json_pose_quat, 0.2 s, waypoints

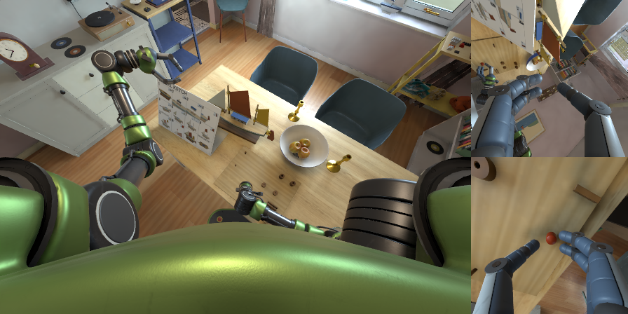R 251 -48 814, 0 -1 -100, -99 11 0, 30, tips 0 -24 145, 12 23 147, -12 23 146. L 678 241 1228, 4 -84 -54, 77 -32 55, 24, tips 0 21 145, 12 -20 146, -12 -19 146. Base. Head 0 66. Camera 93 1 1689, 41 0 -91, 0 -100 0
{"right": {"position": [0.251, -0.048, 0.814], "rotation": [0.003, 0.666, -0.746, 0.002], "gripper": 0.030, "thumb": [0.000, -0.024, 0.145], "index": [0.012, 0.023, 0.147], "middle": [-0.012, 0.023, 0.146]}, "left": {"position": [0.678, 0.241, 1.228], "rotation": [0.440, 0.791, 0.381, -0.187], "gripper": 0.024, "thumb": [0.000, 0.021, 0.145], "index": [0.012, -0.020, 0.146], "middle": [-0.012, -0.019, 0.146]}, "base": [0.000, 0.000, 0.000], "head": [-0.001, 1.150]}

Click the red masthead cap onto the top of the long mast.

{"right": {"position": [0.251, -0.047, 0.798], "rotation": [-0.002, 0.666, -0.746, -0.001], "thumb": [0.000, -0.023, 0.145], "index": [0.012, 0.022, 0.147]}, "left": {"position": [0.679, 0.242, 1.228], "gripper": 0.023}, "base": [0.000, 0.000, 0.001], "head": [-0.005, 1.149]}
